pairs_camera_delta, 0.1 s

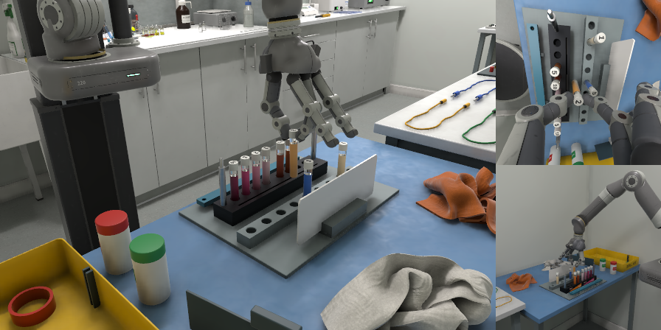R 89 -69 796, 12 94 33, 70 15 -70, 13, tips 0 -20 175, 30 109 170, 0 16 178, -30 109 170. Camera 435, -2 -90 -42

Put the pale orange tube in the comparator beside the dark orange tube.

position x=+22 y=-18 z=+40 rotation rx=+0.1 ry=-0.1 rz=+0.2 grip=-12 thumb thumb_x=+0 thumb_y=+9 thumb_z=-4 index index_x=+0 index_y=+0 index_z=+0 middle middle_x=+0 middle_y=-14 middle_z=-6 ring ring_x=+0 ring_y=+0 ring_z=+0
